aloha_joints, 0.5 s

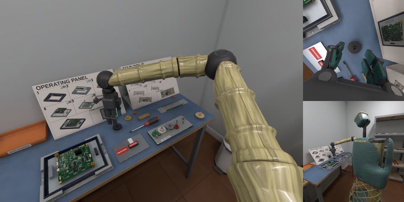R joints 107 29 72 101 103 78 5, 734 -26 88, -1 -1 -100, 89 -45 0, 60. Torso joints 590. Base. Head -20 35. Camera 133 -30 605, 77 -27 -58, -33 -94 0
[1.863, 0.512, 1.253, 1.758, 1.798, 1.369, 0.079, 0.54, 0.590, 0.000, 0.000, 0.000, -0.341, 0.619]

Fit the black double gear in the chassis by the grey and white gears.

[1.841, 0.509, 1.236, 1.758, 1.774, 1.341, 0.084, 0.54, 0.590, 0.000, 0.000, 0.000, -0.341, 0.619]
